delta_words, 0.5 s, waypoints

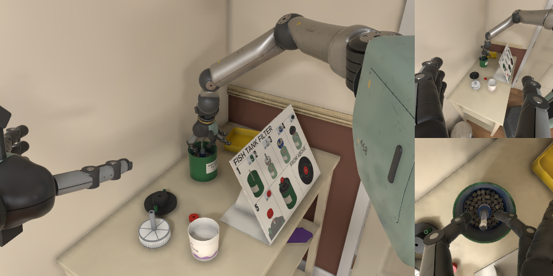R -42 766 1125, -12 95 27, 91 0 42, 37, tips 0 -29 144, 23 102 130, 0 26 146, -23 99 132. L -194 278 392, 20 29 94, 97 7 -23, 126, tips 0 76 145, 23 -74 147, 0 -74 147, -23 -74 147. Base. Camera 1713, -2 54 84, 100 3 0

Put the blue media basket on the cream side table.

R left 1 down 28 tipaway 0 close 1t500501501i500501499m500501500r500503497 L right 0 tipaway 0 B500500500
